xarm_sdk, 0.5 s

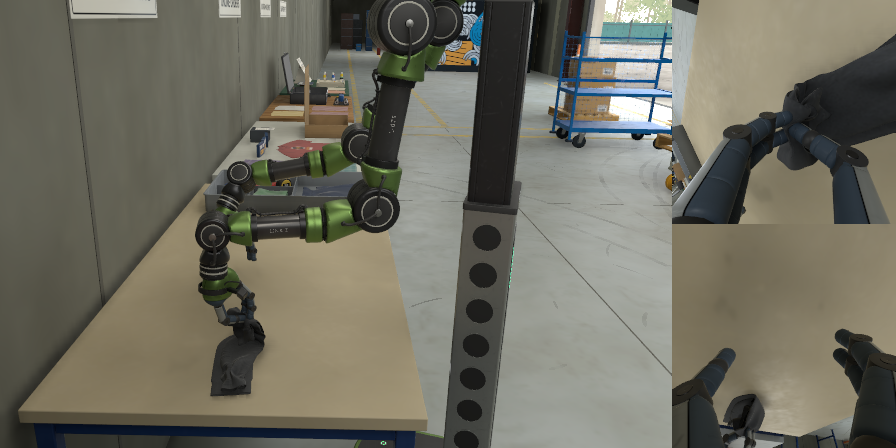R 569 54 905, -20 13 -97, -57 -82 0, 110, tips 0 -64 145, 12 63 147, -12 63 147. L 394 323 902, -26 -54 -80, 35 72 -60, 0, tips 0 14 143, 12 1 146, -12 0 145. Base. Camera -188 1463 1556, 29 -90 -32, -95 -31 2
right.set_servo_cartesian([569.4, 54.4, 905.4, 179.9, 13.7, -34.5])
right.set_gripper_position(738)
right.move_thumb(0.0, -63.8, 145.5)
right.move_index(11.5, 62.8, 146.6)
right.move_middle(-11.5, 62.8, 146.8)
left.set_servo_cartesian([394.0, 323.0, 901.8, -143.3, 0.0, 154.2])
left.set_gripper_position(0)
left.move_thumb(0.0, 13.8, 143.2)
left.move_index(11.5, 0.5, 145.9)
left.move_middle(-11.5, -0.2, 145.0)
base.move(0.0, 0.0, 0.0)

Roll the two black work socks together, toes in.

right.set_servo_cartesian([577.0, 70.2, 909.2, 179.7, 13.8, -42.0])
right.set_gripper_position(742)
right.move_thumb(0.0, -64.5, 145.3)
right.move_index(11.5, 63.2, 146.6)
right.move_middle(-11.5, 63.2, 146.7)
left.set_servo_cartesian([405.0, 348.8, 882.8, -128.3, -0.1, 157.7])
left.move_thumb(0.0, -10.1, 130.6)
left.move_index(11.5, 21.2, 133.4)
left.move_middle(-11.5, 17.6, 134.2)
base.move(0.0, -0.2, 0.0)
